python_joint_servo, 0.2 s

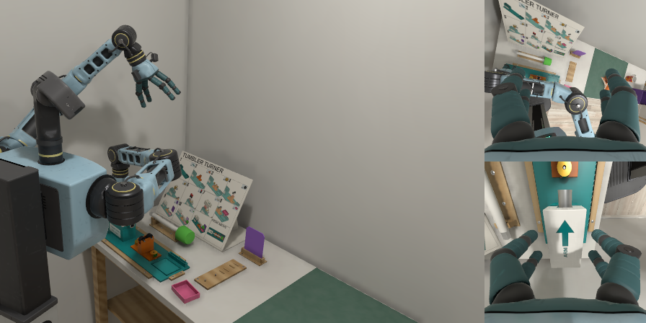R joints 93 -7 -102 68 97 -80 -87, 448 108 910, 0 0 -100, -95 31 0, 77, tips 19 -47 131, 19 46 131, -19 46 131, -19 -46 131. L joints 127 1 -62 55 -82 104 -24, 455 -66 1368, 35 -36 -87, -7 -93 36, 112, tips 19 66 131, 19 -66 131, -19 -66 131, -19 66 131. Torso joints 687. Base. Camera -724 -929 1697, 85 39 -35, 44 -90 7
right.servo_j([1.623, -0.129, -1.780, 1.190, 1.696, -1.391, -1.519])
right.gripper.move(0.077)
right.move_thumb(0.019, -0.047, 0.131)
right.move_index(0.019, 0.046, 0.131)
right.move_middle(-0.019, 0.046, 0.131)
right.move_ring(-0.019, -0.046, 0.131)
left.servo_j([2.219, 0.010, -1.075, 0.961, -1.436, 1.809, -0.422])
left.gripper.move(0.112)
left.move_thumb(0.019, 0.066, 0.131)
left.move_index(0.019, -0.066, 0.131)
left.move_middle(-0.019, -0.066, 0.131)
left.move_ring(-0.019, 0.066, 0.131)
torso.move(0.687)
base.move(0.000, 0.000, 0.000)

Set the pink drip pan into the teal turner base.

right.servo_j([1.681, 0.050, -1.780, 1.447, 1.716, -1.391, -1.294])
right.gripper.move(0.097)
right.move_thumb(0.019, -0.057, 0.130)
right.move_index(0.019, 0.057, 0.131)
right.move_middle(-0.019, 0.057, 0.131)
right.move_ring(-0.019, -0.057, 0.131)
left.servo_j([2.217, 0.010, -1.076, 0.964, -1.436, 1.808, -0.420])
base.move(0.000, 0.000, 0.001)
